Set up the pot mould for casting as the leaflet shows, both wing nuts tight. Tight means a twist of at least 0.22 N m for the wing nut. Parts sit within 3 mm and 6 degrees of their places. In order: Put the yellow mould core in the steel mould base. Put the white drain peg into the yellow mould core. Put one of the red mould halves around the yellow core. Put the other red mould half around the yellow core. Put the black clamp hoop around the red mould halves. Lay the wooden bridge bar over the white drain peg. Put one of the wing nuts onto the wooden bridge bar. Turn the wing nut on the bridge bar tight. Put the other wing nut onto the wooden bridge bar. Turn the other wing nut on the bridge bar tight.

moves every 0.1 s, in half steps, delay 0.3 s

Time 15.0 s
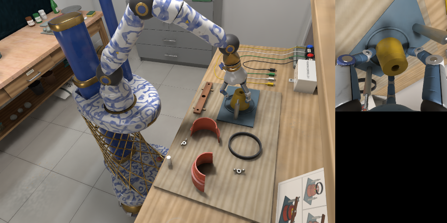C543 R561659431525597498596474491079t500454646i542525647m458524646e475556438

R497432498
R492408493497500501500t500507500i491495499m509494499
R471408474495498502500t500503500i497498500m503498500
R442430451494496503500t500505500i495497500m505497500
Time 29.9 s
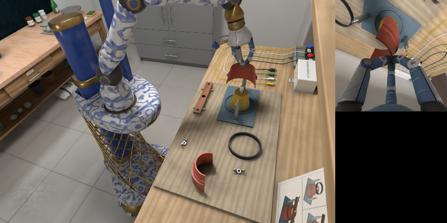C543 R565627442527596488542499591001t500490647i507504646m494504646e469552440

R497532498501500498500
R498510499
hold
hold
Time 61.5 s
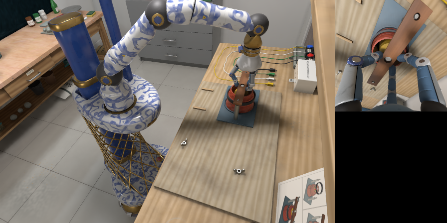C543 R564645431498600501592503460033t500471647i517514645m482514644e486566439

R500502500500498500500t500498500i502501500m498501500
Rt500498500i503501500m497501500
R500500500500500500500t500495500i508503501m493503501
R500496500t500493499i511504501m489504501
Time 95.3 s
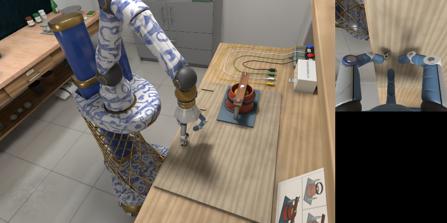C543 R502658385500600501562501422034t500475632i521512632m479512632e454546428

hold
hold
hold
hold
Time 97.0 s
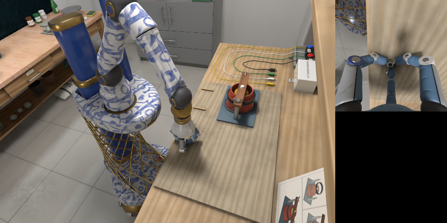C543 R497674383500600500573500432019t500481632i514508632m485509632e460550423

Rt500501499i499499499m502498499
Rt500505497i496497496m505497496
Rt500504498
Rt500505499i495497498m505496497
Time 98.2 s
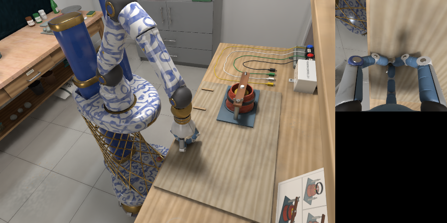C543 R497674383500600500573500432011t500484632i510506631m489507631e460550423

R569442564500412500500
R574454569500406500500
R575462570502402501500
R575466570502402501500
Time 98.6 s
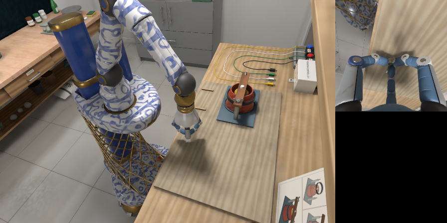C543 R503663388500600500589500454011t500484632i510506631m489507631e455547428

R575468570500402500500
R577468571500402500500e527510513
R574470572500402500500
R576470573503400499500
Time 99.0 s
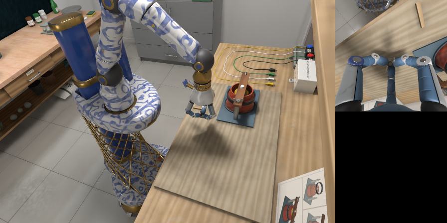C543 R517655401500600500599500514011t500484632i510506631m489507631e456547431

R575470570503402499500
R575472570501402498500i496497498m506495495
R576474573500400500500
R576474573500400500500
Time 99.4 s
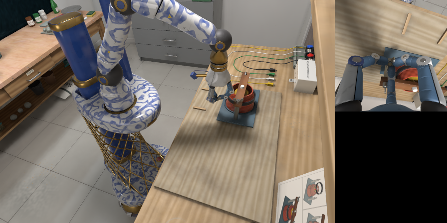C543 R535647419499600500556501583011t500484632i510506631m489507631e463549433

R577474571501402498500
R575474570501402498500
R574478569501404498500
R568486566501412498500
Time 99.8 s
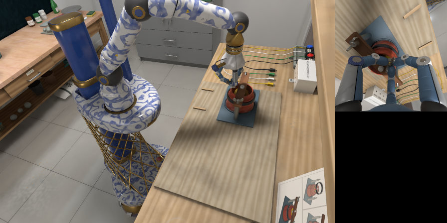C543 R552641434499600499486500599011t500484632i510506632m489507631e474556433

R552498550501432498500
R533510530501456498500
R515510513501478498500
hold
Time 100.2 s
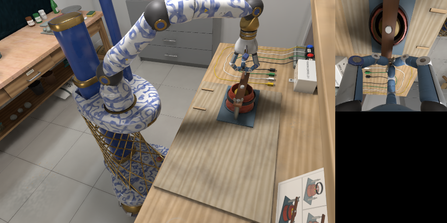C543 R565637447500600500431500573011t500484632i510506632m489507631e487568436

hold
hold
hold
hold
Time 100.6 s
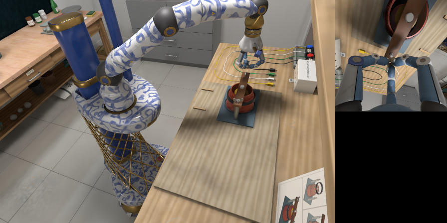C543 R572638453500600500414500550011t500484632i510506632m489507631e491573438

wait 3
R499514502
R496530503499500502500
R497532501
R497526501i497497498m506495494
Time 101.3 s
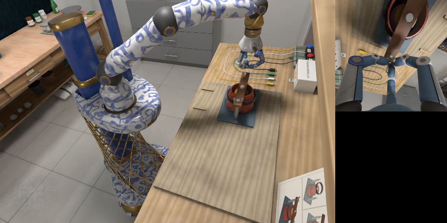C543 R572638453501600500414500551011t500484632i510506632m489507631e491572438

R500520500
R500518500
R500510500
Ri495497496m505497497
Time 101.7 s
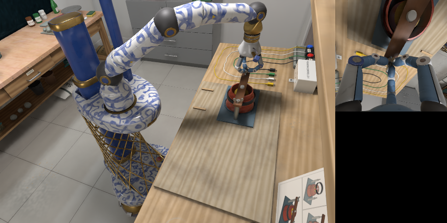C543 R571644453500600500414500551011t500484632i510506632m489507631e492573437

hold
hold
R502502501500550500500t500505497i494496495m506496496
R502502501500600500500
R502500501500620500500m506495495
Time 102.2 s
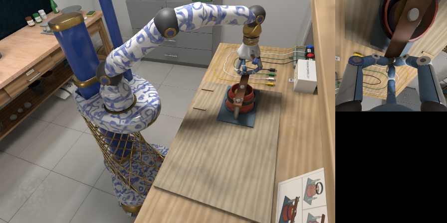C543 R571647453500600500414500551011t500485632i511507632m489507631e492574437

R503500502500622500500i493496495
R503500502500624500500
R503500502500620500500i492496495
R504500500500622500500
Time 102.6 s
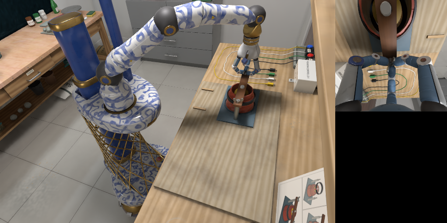C543 R571647453500600500445500583011t500485632i511506632m489508631e492573440

R504500500501622498500
R503500499501622498500
R504500497500624500500
R504500497500622500500
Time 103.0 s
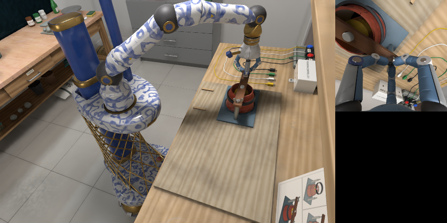C543 R572647453499600500541500591011t500485632i512506632m490508631e492573444

R504500497498624499500i492498495m505494496
R502500497500622500500
R502500497500622500500
R502500497500622500500e499502527
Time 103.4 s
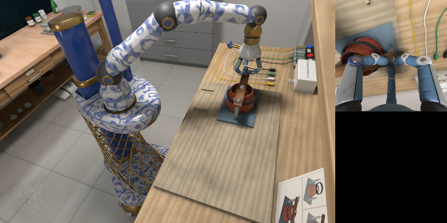C543 R572647453500600501597500524011t500484632i511505632m490507631e491572448

R501502498498622499500
R499502497498622499500
R499502497500620500500
R499500497500622500500
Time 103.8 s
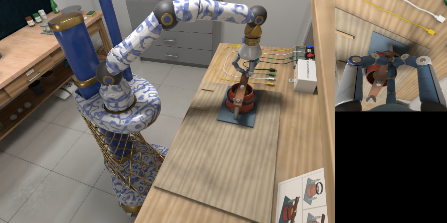C543 R572647453500600500580500439011t500484632i511506631m489506631e491572452

R498500499498622499500
R500502500498624499500
R500502500500622500500t500505497i496498497m505496496
R500502500500622500500t500501499i499499499m502499499
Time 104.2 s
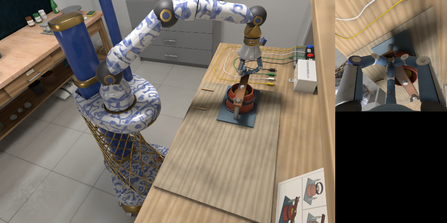C543 R572647452500600500514500401011t500484632i510506631m489506631e491573457

R500502500499614502500t500499500i501500500m500499500
R500502500499572502500t500498500m499500500
R500502500500528500500t500497500i502501500m498500500
R500500500500502500500t500497500i503502500m497500500
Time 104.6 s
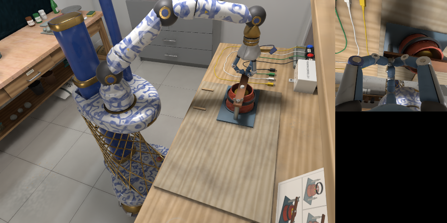C543 R571647453500600500423500436011t500484632i510506631m489507631e491573461

R502500501500484500500m497499500
R502500501500444500500t500493500i509505500m491503500
R500500500500402500500t500488501i513507501m484506500
R501500498500382500500i513507501m483508500
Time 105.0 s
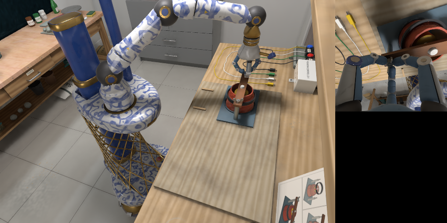C543 R571647452500600500407500463015t500481632i512507631m488509632e491574462

R503500499500378500500m491505501
R503498499500380500500m498502501
R502498501500380500500
R502500501500378500500
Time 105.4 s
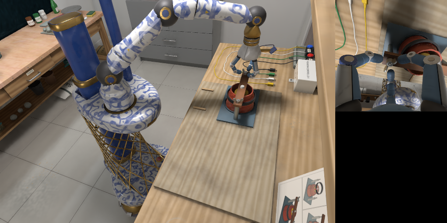C543 R571647452500600500445500416040t500471633i523513632m474514632e491573459

R502500501502378501500
R499500502502378501500
R499500502500378500500
R499498502500378500500
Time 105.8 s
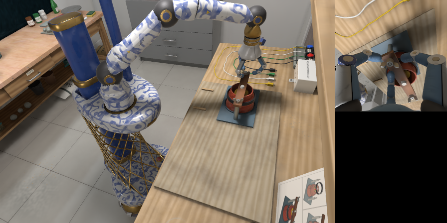C543 R572647453500600499529499404047t500468633i527515632m472516632e491572455

R500498500502380501500e501500487
R498500499502382501500
R498500499500380500500
R500500500500380500500
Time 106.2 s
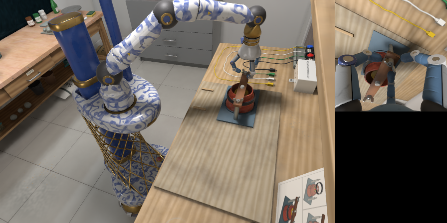C543 R572647453501600500593499464047t500468633i527515632m472516632e491572451

R500500500500378500500
R500500500500380500500
R499498502500380500500
R500500500499378502500
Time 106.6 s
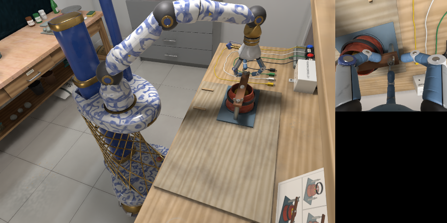C543 R572647453500600500592499539047t500468633i527515632m472516632e491572447

R498500499499378502500
R500500500502380501500
R500500500502380501500t500502499i498499500m502499500
R500500500500380500500t500507499i493496500m507496500
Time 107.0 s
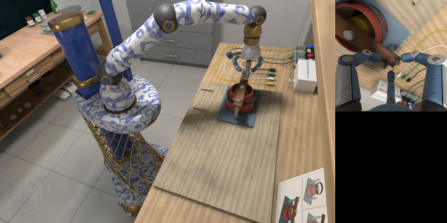C543 R572647453500600500527500596047t500468633i527515632m472516632e492573443

R500498500500390500500t500511500i490494500m510494500
R498498499500430500500t500510500i490494500m510494500
R500500500500476500500t500511500i490494500m511494500
Rt500499499i499500499m501500499
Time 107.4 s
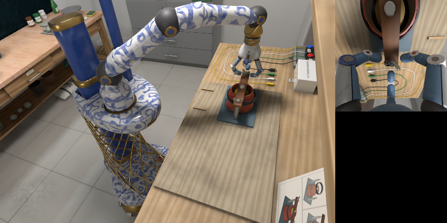C543 R572647453499600500443499582045t500470632i526515632m473515632e492574439

R499500502500500500500t500499499i498499498m502499498
R498500499t500504497i493496495m506496495
Rt500506498i493496497
Ri494497497m506496497
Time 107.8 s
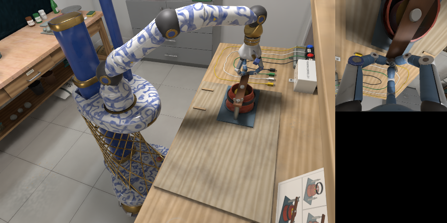C543 R572647453499600500414500551018t500482633i515508632m485508633e493575438

Rt500502499i496498498m503499499
R500500500500528500500
R500500500500574500500
R500500500500608500500
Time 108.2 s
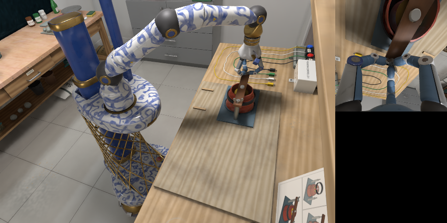C543 R572647453499600500414500551014t500483631i513507630m488506630e493574437

R500500500500620500500t500503499
R500500500498622499500t500503498i495497497m504498498
R500500500498620499500t500504498i494497497
R500500500500620500500t500504497i493497496m505498497
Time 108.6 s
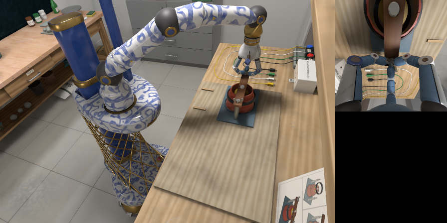C543 R572647453499600500446499584014t500483631i513507630m488506630e492574439

R500500500500622500500m505498497
R500500500500622500500
R500500500498620499500
R502500501498622499500
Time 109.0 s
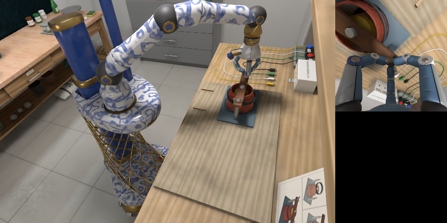C543 R572647453500600501532500595014t500483632i513507630m488506630e492572443

R502500501500622500500
R502500501500620500500
R502500501500620500500
R502500501498622499500
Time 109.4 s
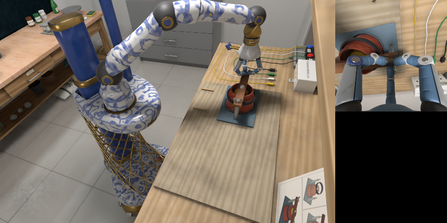C543 R572647453500600500590500544014t500483631i513506630m488505630e491572447

R502498501498622499500
R502498501500622500500
R502498501500620500500e501506526
R502498501500622500500
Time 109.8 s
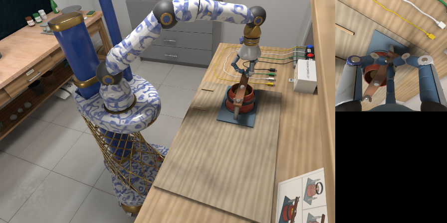C543 R572647453500600500585500448013t500483632i513506630m488505630e491571452

R502498501498622499500
R503498499498622499500
R503498499500622500500
R503498499500622500500t500502498i496498498m504500498
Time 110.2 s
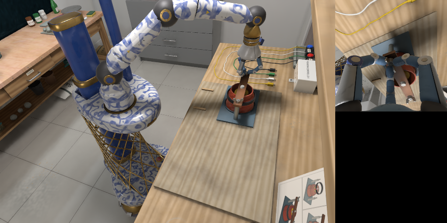C543 R571647453500600500524500403013t500483632i512506630m487505630e491572457

R503498499500622500500t500496500i504502500m497504500
R503498499498596499500t500488501i513507502m488509502
R501500498500548500500t500485502i515509502m485510502
R499502497500512500500t500487502m488507502
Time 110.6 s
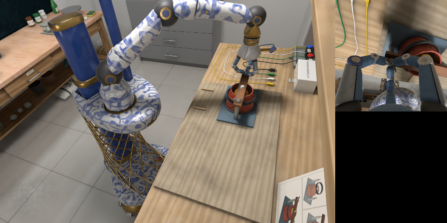C543 R571647453500600500439500421013t500483632i512507630m487505630e491574461

R498500499500494500500t500494501
R499500502500464500500t500499500i502501500
R500500500500420500500t500502499
R501500498500390500500
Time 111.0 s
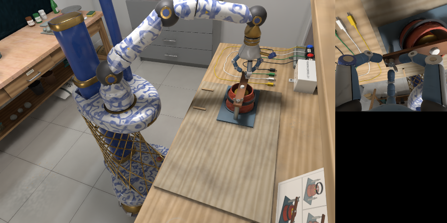C543 R572647453500600500406500465043t500469633i525515632m475515632e491575462

R498498499500382500500
R498498499500380500500
R500498500500378500500
R500500500500378500500
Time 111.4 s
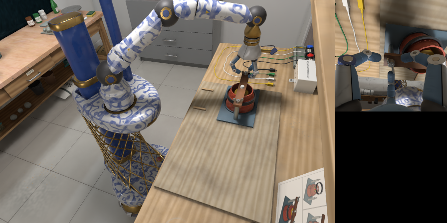C543 R572647453500600499435500424047t500468633i527516632m473516632e491574460

R500500500502378501500
R500500500502378501500e500500484
R500500500500380500500
R499498502500378500500
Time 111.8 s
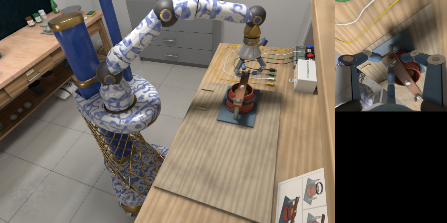C543 R572647453500600499507499400046t500469633i527516632m473516632e491572456

R499498497500380500500
R501500498502380501500
R500500500502380501500
R500500500500380500500
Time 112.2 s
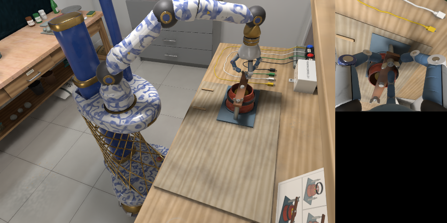C543 R572647453501600500588499452046t500469633i527516632m473516632e491571452

R498500499500378500500
R500500500500378500500
R500498500500380500500
R500498500500380500500
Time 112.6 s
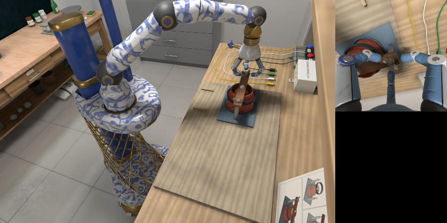C543 R572647453500600501593499538046t500469633i527516632m473516632e491572447

R500500500500380500500
R500500500500380500500
R500500500499380502500
R500500500499378502500t500504500i495497500m505497500
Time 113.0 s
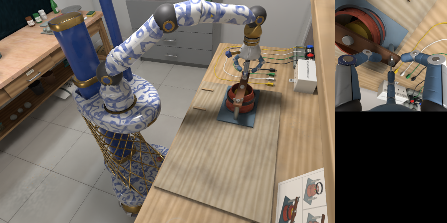C543 R572647453500600501528499596046t500469633i527516632m473516632e492572443

R499500502500380500500t500510500i490495500m509495500
R498500499500406500500t500510500i490494500m510494500
R498500499500450500500t500511500i498499500m510494500
Rt500504500i499500499m504498500
